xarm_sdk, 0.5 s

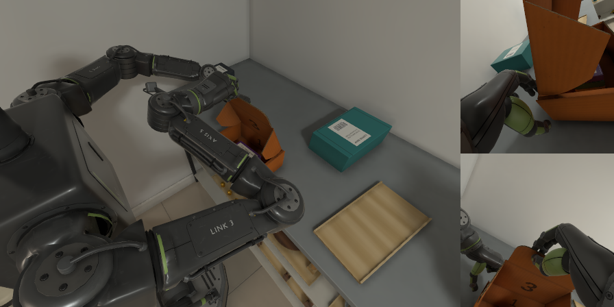R 459 65 1080, 62 21 -76, 77 4 64, 0, tips 16 49 121, 24 61 124, 5 61 124, -10 41 58, -21 40 53. L 555 128 876, -1 -32 -95, -49 83 -27, 57, tips 15 -11 124, 24 -83 125, 6 -83 126, -10 -40 66, -22 -39 60. Base. Camera 183 -376 1428, 34 56 -75, 81 -58 -7
right.set_servo_cartesian([459.3, 65.0, 1080.5, 139.7, -7.8, 99.7])
right.set_gripper_position(0)
right.move_thumb(15.7, 49.0, 121.0)
right.move_index(23.5, 61.2, 124.0)
right.move_middle(5.2, 60.8, 124.0)
right.move_ring(-9.5, 40.8, 57.6)
right.move_little(-21.3, 40.3, 52.7)
left.set_servo_cartesian([555.5, 127.9, 876.2, -164.0, -9.4, -152.3])
left.set_gripper_position(506)
left.move_thumb(15.2, -10.7, 124.3)
left.move_index(23.7, -82.6, 125.2)
left.move_middle(5.9, -83.0, 125.6)
left.move_ring(-9.8, -40.4, 66.3)
left.move_little(-21.5, -39.1, 59.7)
base.move(0.0, 0.0, 0.0)

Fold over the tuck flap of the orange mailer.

right.set_servo_cartesian([444.5, 64.2, 1074.6, 137.1, -7.3, 99.5])
right.move_thumb(18.9, 69.5, 109.9)
right.move_index(21.6, 50.7, 119.9)
right.move_middle(5.0, 48.0, 118.0)
right.move_ring(-10.1, 43.7, 55.5)
right.move_little(-21.4, 41.5, 51.5)
left.set_gripper_position(507)
left.move_thumb(15.2, -10.5, 124.0)
left.move_index(23.6, -82.6, 125.7)
left.move_middle(6.0, -82.4, 125.7)
left.move_ring(-9.9, -40.4, 66.4)
left.move_little(-21.2, -39.2, 59.1)
